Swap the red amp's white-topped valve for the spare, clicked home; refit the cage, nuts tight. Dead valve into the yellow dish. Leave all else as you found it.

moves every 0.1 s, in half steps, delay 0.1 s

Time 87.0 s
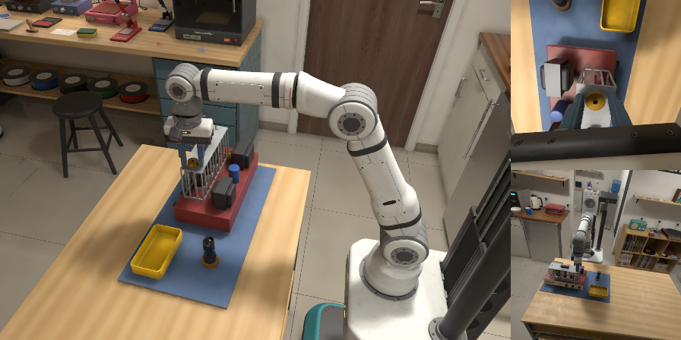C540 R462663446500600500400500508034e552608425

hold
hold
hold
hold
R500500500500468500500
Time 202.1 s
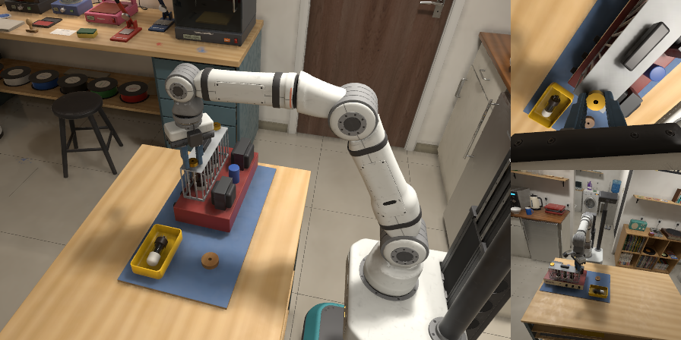C540 R462663446500600500596500530025e552608425

R502502501500622500500
R502500501500620500500
R502500501500620500500
R502500501500620500500
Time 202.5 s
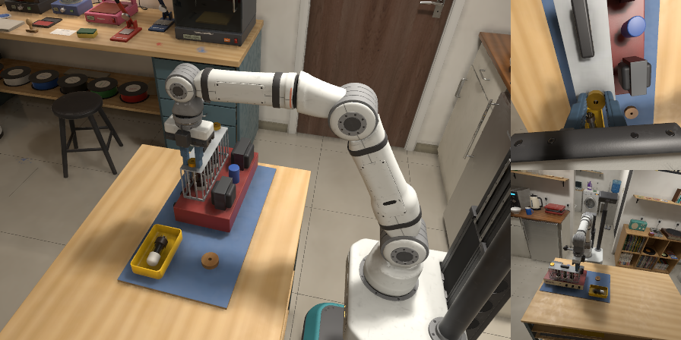C540 R462663446500600500591500459025e552608425

R502500501501620498500
R502500501500620500500
R502500501500612500510
R502500501500574500509
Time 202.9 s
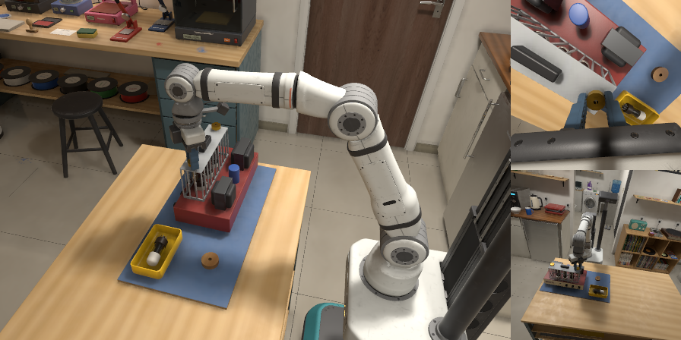C540 R462663446500600499532500405025e552608425

hold
hold
R500500500501492498500
R500500500501454498500
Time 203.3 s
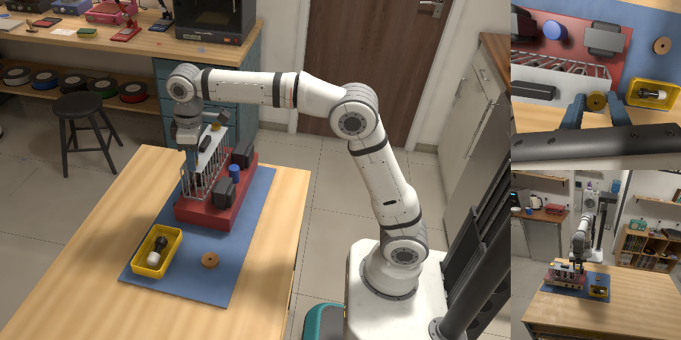C540 R462663446500600499499499400034e552608425

R498500499500410500500
R500500500500384500500
R500498500500380500500
R500500500500380500500
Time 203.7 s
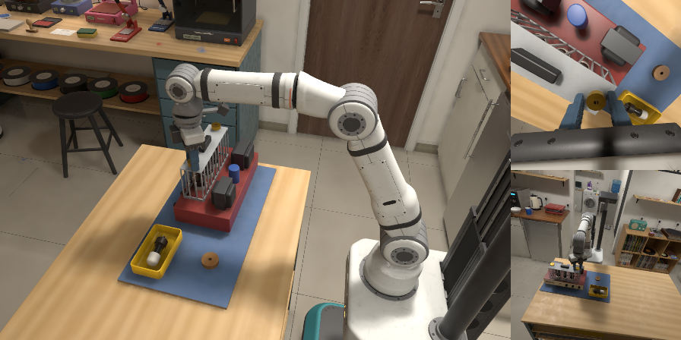C540 R462663446500600500557500418034e552608424

R500500500498380499500
R501500498498378499500
R500498500498378499500
R500498500500380500500
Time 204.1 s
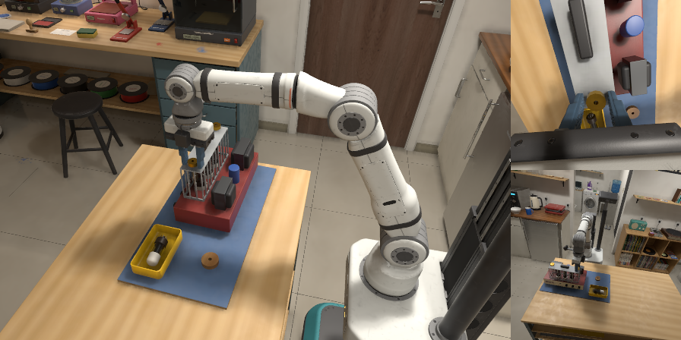C540 R462663446500600500597500476034e552608425

R502500501500380500500
R500500500500380500500
R500500500500378500500
R500500500500378500500
